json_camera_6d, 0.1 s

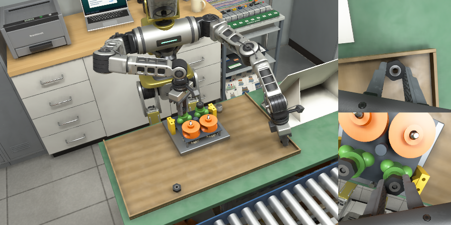R 58 -10 1411, 9 75 66, -58 58 -58, 29. L 471 113 1378, 33 70 63, 4 66 -75, 29. Base. Camera 1065, -9 -74 -66
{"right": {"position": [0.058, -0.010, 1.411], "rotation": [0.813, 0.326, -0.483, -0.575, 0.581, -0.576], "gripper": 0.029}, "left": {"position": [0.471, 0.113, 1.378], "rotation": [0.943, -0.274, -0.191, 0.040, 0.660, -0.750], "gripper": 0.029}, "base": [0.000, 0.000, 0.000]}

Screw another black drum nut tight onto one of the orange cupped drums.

{"right": {"position": [0.057, -0.011, 1.412], "rotation": [0.459, 0.557, -0.693, -0.884, 0.366, -0.291], "gripper": 0.018}, "left": {"position": [0.471, 0.113, 1.378], "rotation": [0.943, -0.274, -0.191, 0.040, 0.660, -0.751], "gripper": 0.018}, "base": [0.000, 0.000, 0.000]}
